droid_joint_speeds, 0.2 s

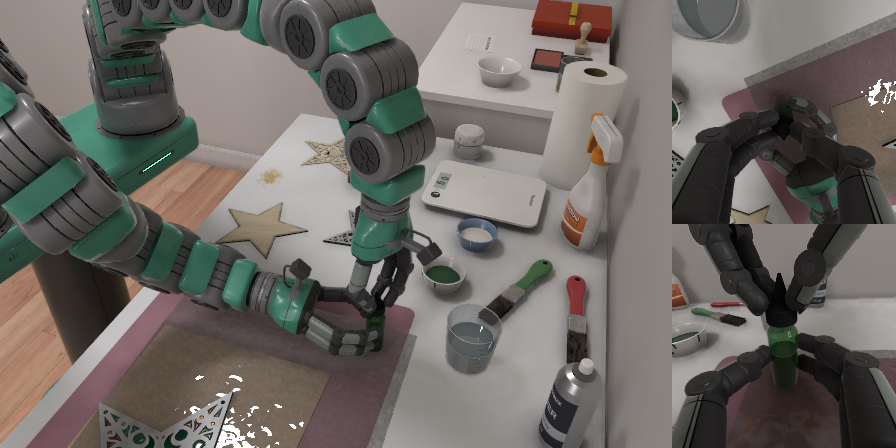R joints -13 18 24 35 -32 -28 55, 727 -51 42, 96 24 -17, 24 -97 0, 20, tips 0 -19 145, 12 18 147, -12 18 146. L joints -41 21 14 7 -11 29 91, 732 -51 101, -1 -3 -100, -27 -96 3, 10, tips 0 14 145, 12 -13 147, -12 -14 147. Camera 965 -598 678, -38 70 -61, 88 48 0

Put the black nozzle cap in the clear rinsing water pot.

[0.00, 0.00, 0.00, 0.00, 0.00, 0.00, 0.00, 0.96, 0.000, 0.000, 0.000, 0.000, 0.000, 0.000, 0.000, 0.000, 0.000, -0.05, 0.00, 0.03, -0.01, -0.03, 0.00, 0.34, 1.00, 0.000, -0.005, -0.001, 0.000, 0.000, 0.000, 0.000, 0.000, 0.000]
